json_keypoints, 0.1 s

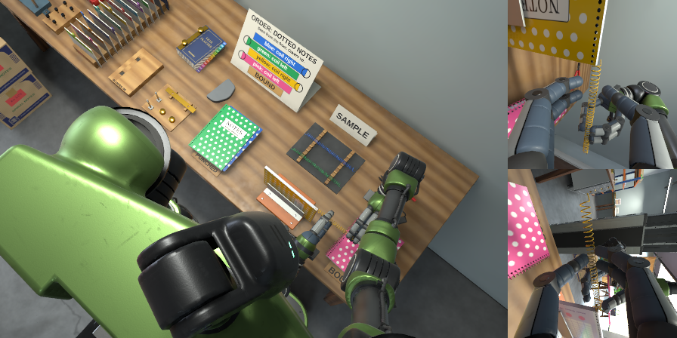R 396 -108 168, -96 -1 -28, -28 4 96, 8, tips 0 -14 145, 12 12 146, -12 12 146. L 387 -21 163, 95 -1 -32, 32 4 95, 28, tips 0 23 145, 12 -22 146, -12 -22 147. Base. Camera 46 -53 1336, 26 23 -94, 65 -76 -1
{"right": {"points": [511.1, -106.8, 201.7, 399.7, -109.1, 154.8, 391.9, -107.8, 181.8], "thumb": [0.0, -13.6, 145.3], "index": [11.5, 11.6, 146.2], "middle": [-11.5, 11.8, 145.7]}, "left": {"points": [273.3, -19.8, 202.1, 394.5, -20.3, 185.9, 379.1, -22.1, 140.9], "thumb": [0.0, 22.9, 145.4], "index": [11.5, -21.9, 146.4], "middle": [-11.5, -21.6, 146.6]}, "base": [0.0, 0.0, 0.000]}

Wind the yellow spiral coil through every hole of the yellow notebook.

{"right": {"points": [511.3, -107.2, 201.4, 398.8, -109.3, 158.5, 393.3, -108.4, 177.7], "thumb": [0.0, -8.1, 143.4], "index": [11.5, 7.6, 144.9], "middle": [-11.5, 7.5, 144.5]}, "left": {"points": [267.3, -21.8, 181.0, 389.5, -22.3, 187.4, 382.6, -24.2, 140.0], "thumb": [0.0, 22.7, 145.7], "index": [11.5, -21.1, 146.3], "middle": [-11.5, -21.7, 146.5]}, "base": [-0.1, -0.1, 0.000]}
